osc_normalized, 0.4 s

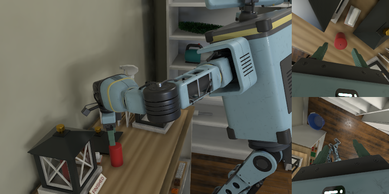R 301 -503 339, 0 0 -100, -50 -87 0, 77. L 332 538 150, -1 -3 -100, 73 -68 1, 76. Base. Camera -410 1116 783, 62 -65 -45, -74 -67 -5

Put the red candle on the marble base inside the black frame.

[0.000, 0.000, 0.000, 0.000, 0.000, 0.000, -0.39, -0.001, -0.023, -0.233, 0.038, -0.004, 0.015, -0.39, 0.000, 0.000, 0.000]
